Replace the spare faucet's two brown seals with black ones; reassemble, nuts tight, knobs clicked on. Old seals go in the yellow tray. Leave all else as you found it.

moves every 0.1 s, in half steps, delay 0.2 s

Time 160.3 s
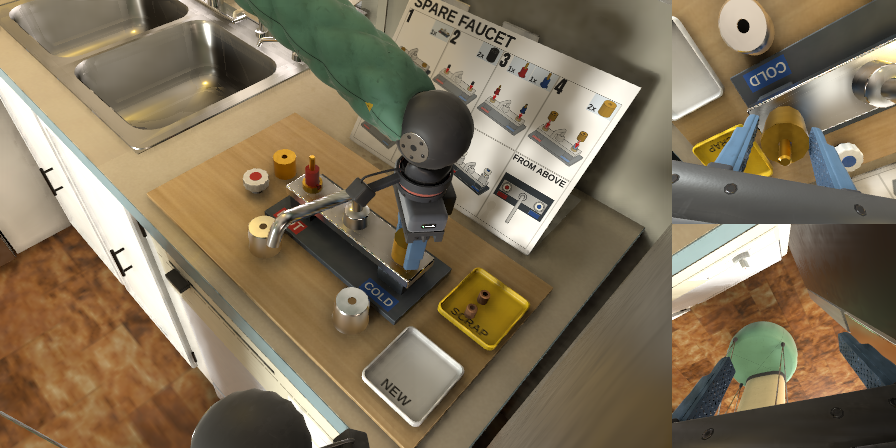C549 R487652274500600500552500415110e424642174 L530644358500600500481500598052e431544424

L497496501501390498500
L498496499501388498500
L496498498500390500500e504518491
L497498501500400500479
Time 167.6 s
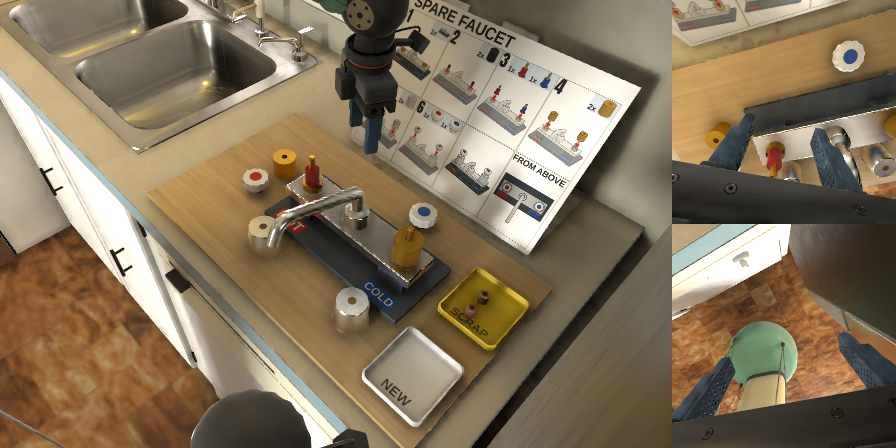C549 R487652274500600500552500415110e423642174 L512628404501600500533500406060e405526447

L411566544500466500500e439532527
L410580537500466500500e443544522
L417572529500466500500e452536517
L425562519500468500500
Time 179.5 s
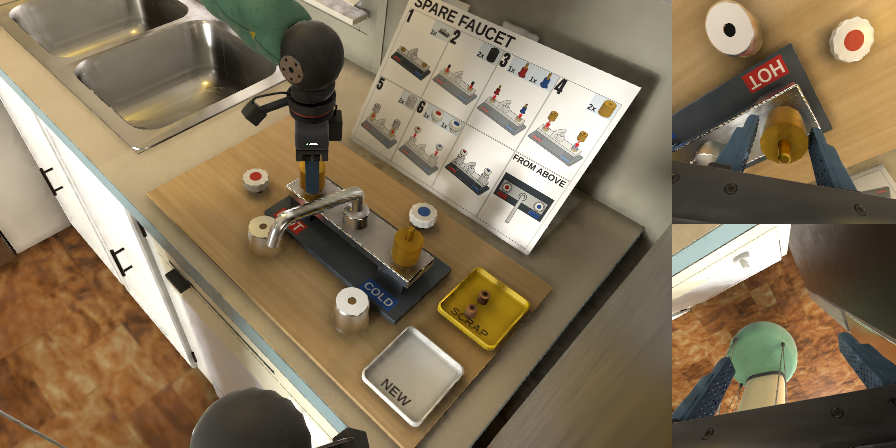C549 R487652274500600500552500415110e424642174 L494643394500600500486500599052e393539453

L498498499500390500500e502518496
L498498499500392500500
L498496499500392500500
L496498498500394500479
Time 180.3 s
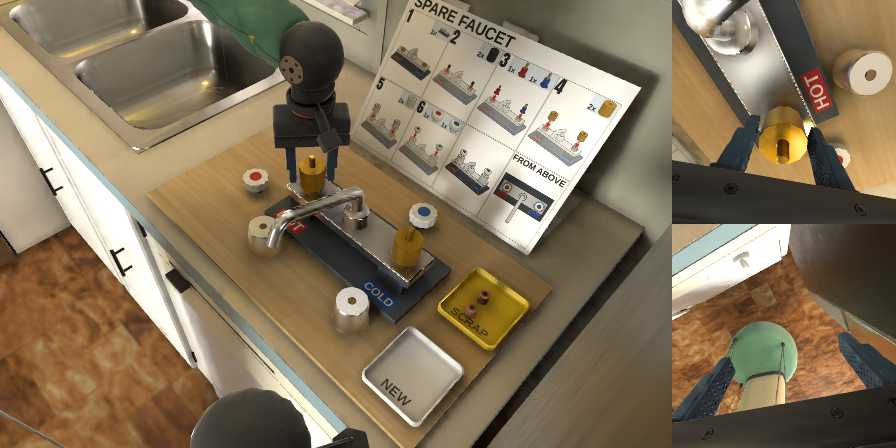C549 R487652274500600500552500415110e424642174 L494643394500600500401500486042e390547453

L498498499502536501500e515490495
L498498499502582501500
L498498499502606501500
L498498499502610501500e517484494
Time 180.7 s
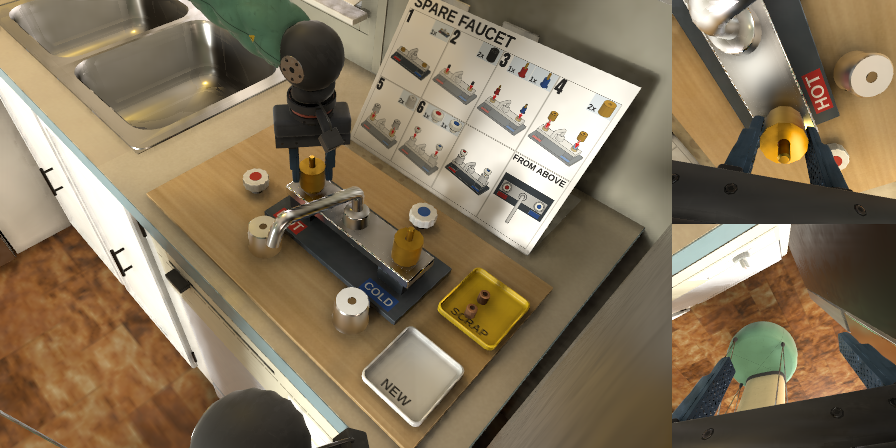C549 R487652274500600500552500415110e424642174 L494643394500600500400500504042e391545453

L496498498502608501500
L498498499502608501500
L498498499502610501500e515488495
L498498499501608498500
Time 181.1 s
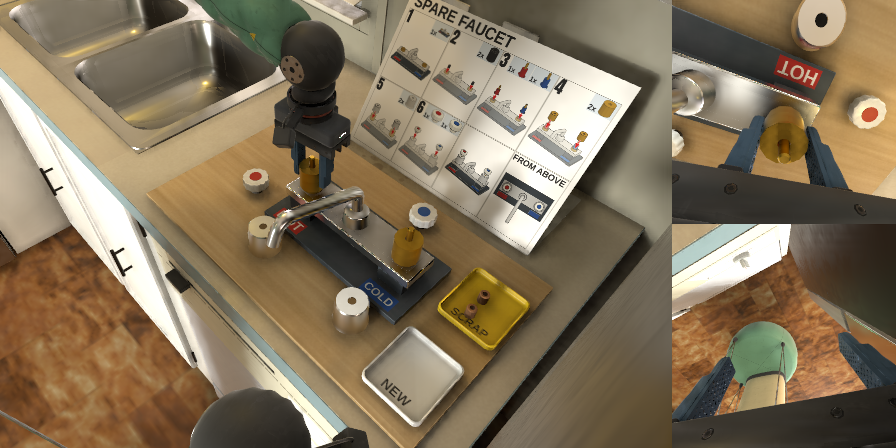C549 R487652274500600500552500415110e424642174 L494643394500600500428500570042e392542453

L498498499501608498500e515484495
L498498499501610498500
L498498499501608498500
L498498499501610498500
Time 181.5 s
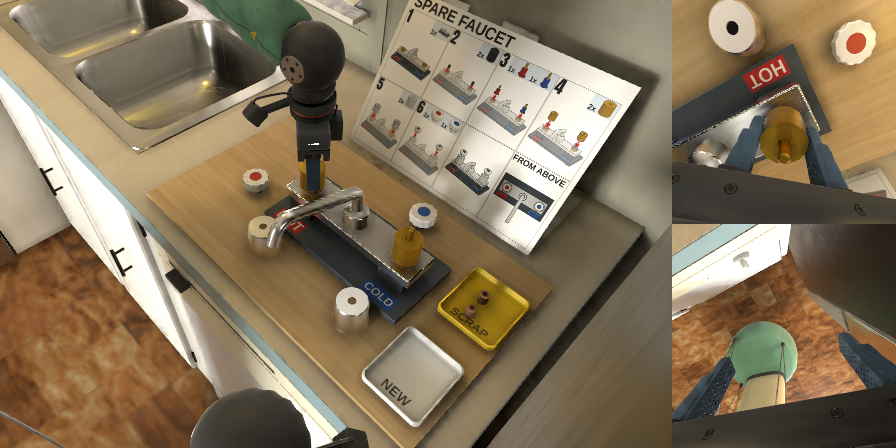C549 R487652274500600500552500415110e424642174 L494643394500600500504500600042e394538452

L498498499501610498500e516490493
L498498499501610498500
L498498499501612498500
L498498499501610498500e513490495
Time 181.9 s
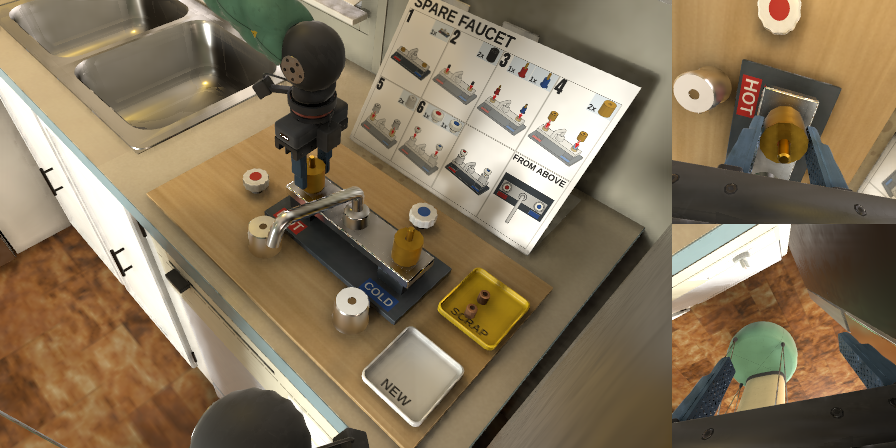C549 R487652274500600500552500415110e424642174 L494643394500600500575500566042e395535452

L498498499500610500500
L498498499500608500500
L498498499500610500500
L496498498500608500500e514494493
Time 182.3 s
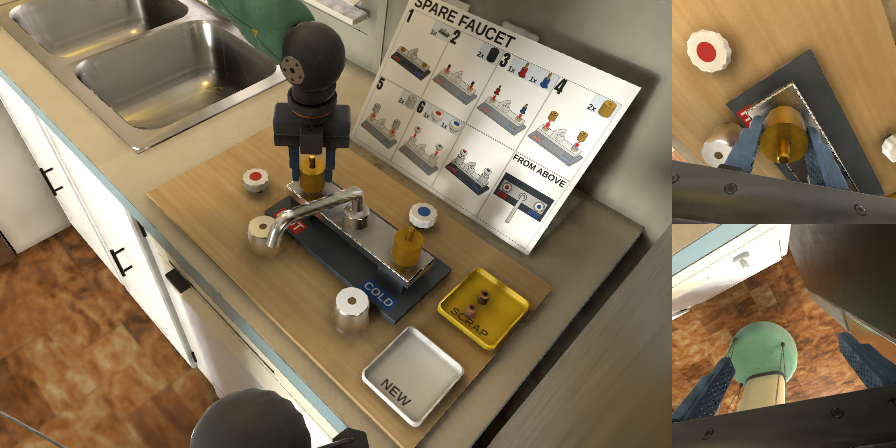C549 R487652274500600500552500415110e424642174 L494643394500600500597500477042e397532452

L496498498500610500500
L496498498500610500500
L496498498500610500500e510496496
Re511508511 L496498498500574500500
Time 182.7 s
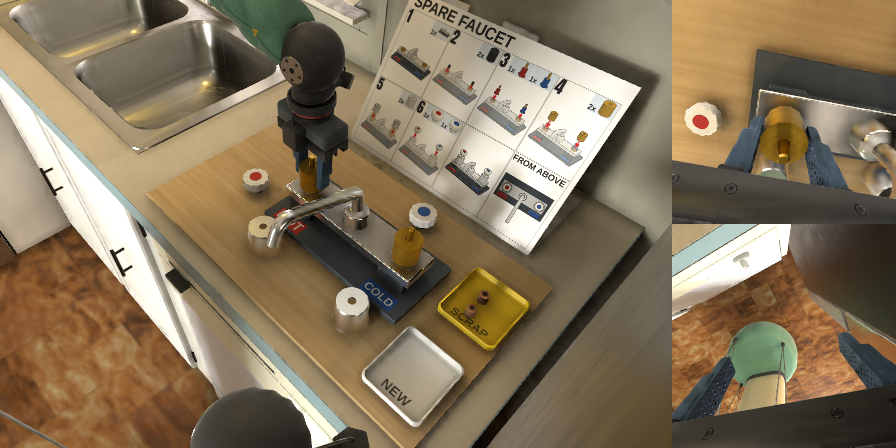C549 R487652274500600500552500415110e424641174 L494643394500600500559500419042e398530451

L496498498500532500500
hold
hold
L498496499500500500500
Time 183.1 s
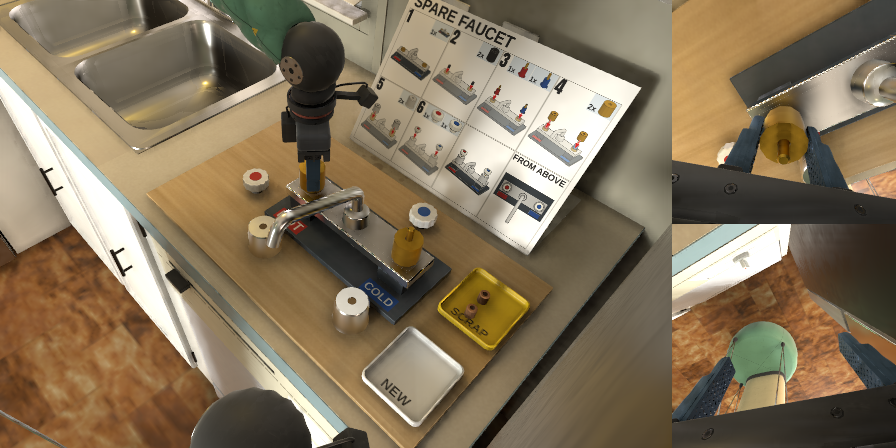C549 R487652274500600500552500415110e424642174 L494643394500600500507500400042e399528451

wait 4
L496498498500500500510
hold
L496498498500498500500
hold
L498496499
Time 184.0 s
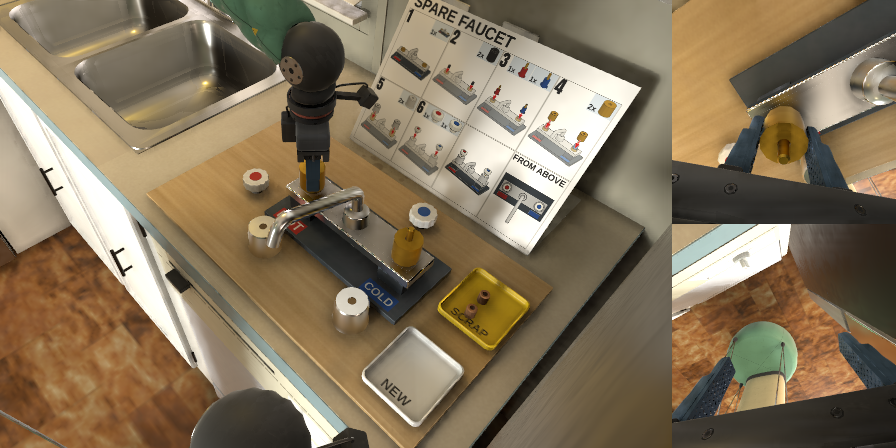C549 R487652274500600500552500415110e424642174 L494643394500600500506500400044e399528451

hold
L498498499500476500500
L498498499500432500500
L498498499500400500500e503516497
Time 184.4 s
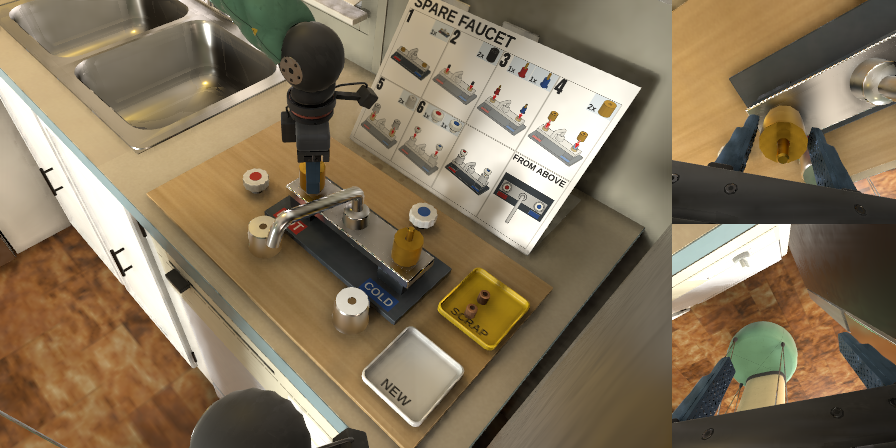C549 R487652274500600500552500415110e424642174 L494643394500600500514500401052e398528451

L496498500500392500500
L497496501500390500500
L498496499501392498500e503516497
L498498499501392498500
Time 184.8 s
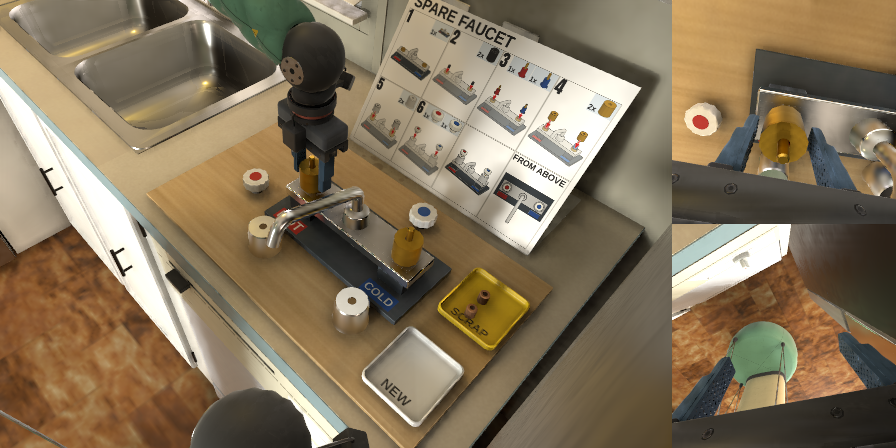C549 R487652274500600500552500415110e424642174 L494644394499600500574500433052e398530451

L496498498500392500500
L496498498500392500500e498518499
L498496499501390498500
L498498499501390498500e501514498
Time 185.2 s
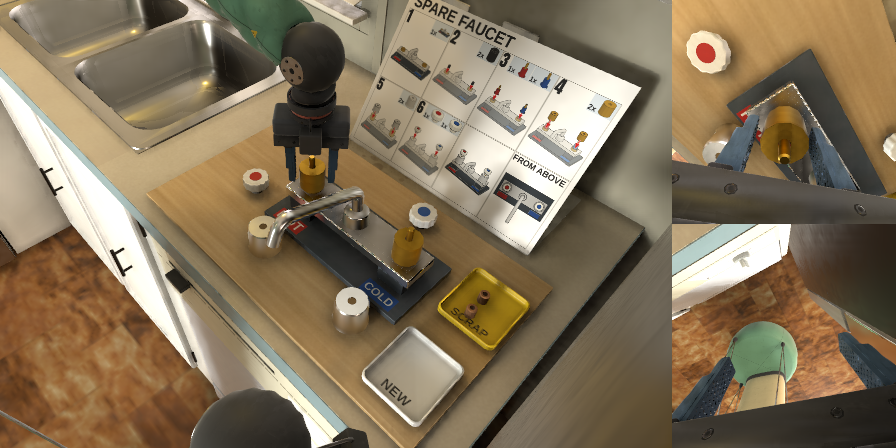C549 R487652274500600500552500415110e424642174 L494643394500600500600500508052e396533452

L498498499498392499500
L498496499498392499500
L498498499500388500500e502522496
L498498499500390500500
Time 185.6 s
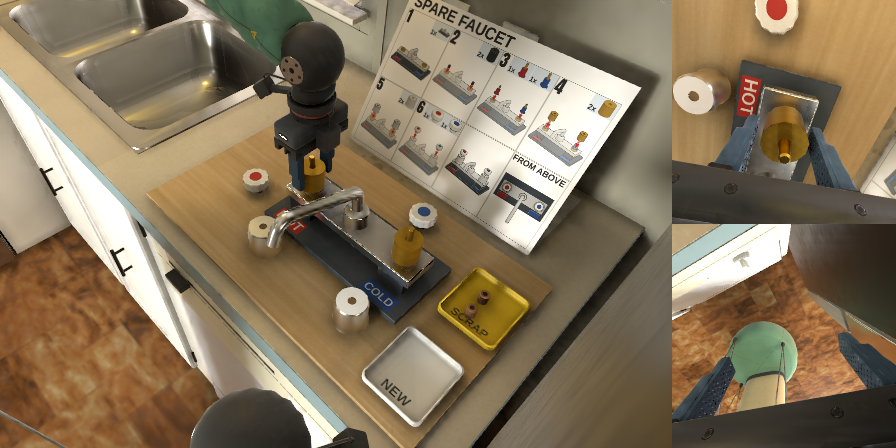C549 R487652274500600500552500415110e424642174 L494643394500600500562500579052e395535452

L498496499500390500500e502520496
L496498500500392500500
L498496499500392500500e502518496
L498498499500390500500
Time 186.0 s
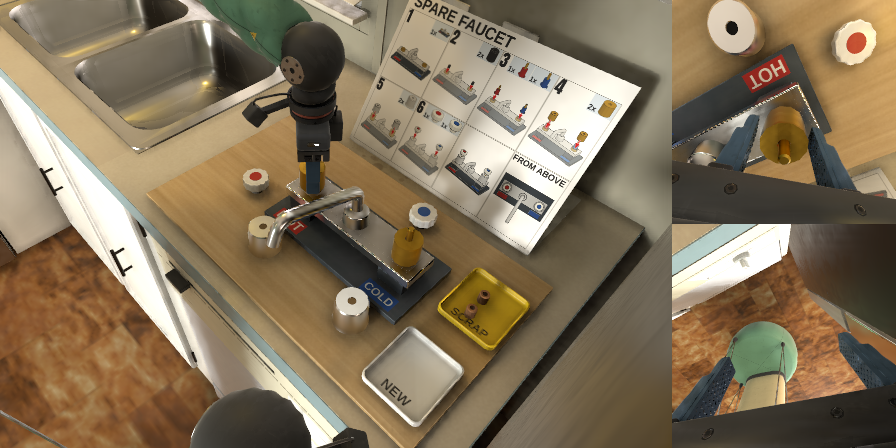C549 R487652274500600500552500415110e424642174 L494643394500600500483500599052e393539453

L498498499502390501500
L496498498500392500500e504518495
L499496497501392498500
L498498499500392500500
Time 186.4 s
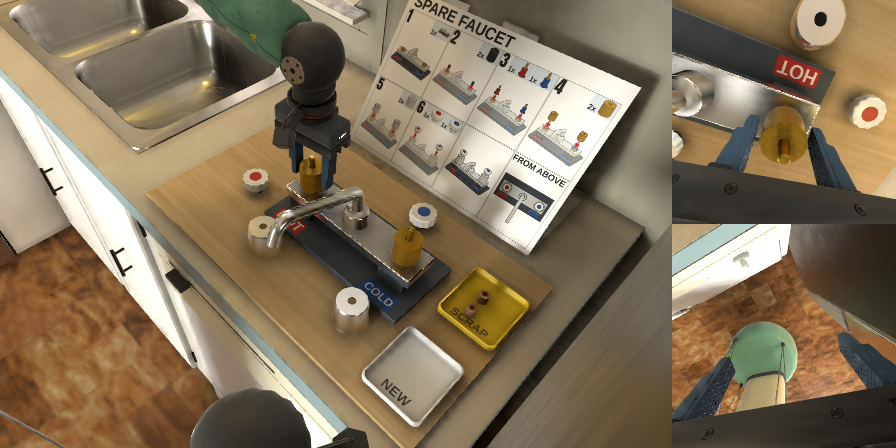C549 R487652274500600500552500415110e424642174 L494643394500600500410500545052e391543453

L496498498500412500479
L498498499500454500500
hold
hold
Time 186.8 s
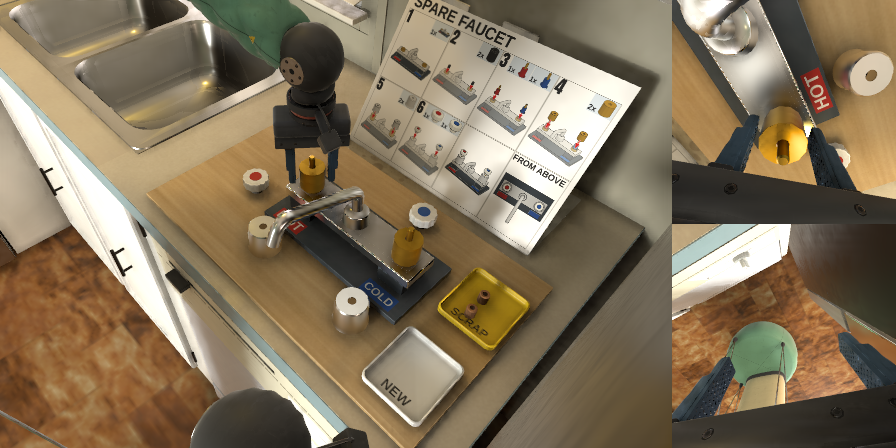C549 R487652274500600500552500415110e424642174 L494643394500600500401500486044e390547453

hold
hold
L498498499500522500500
L498498499500564500500e515488495
L498498499500598500500
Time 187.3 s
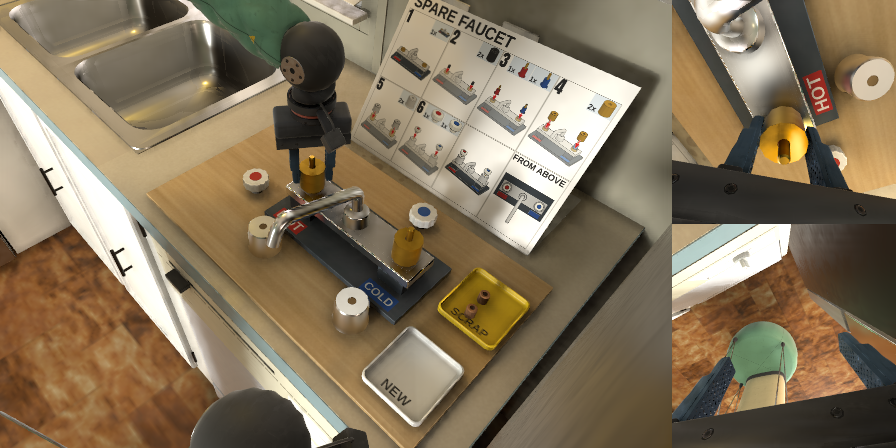C549 R487652274500600500552500415110e424642174 L494643394500600500400500491042e390546453

L498498499500610500500
L498498499500608500500e515488495
L498498499500608500500
L498498499500608500500e517486494
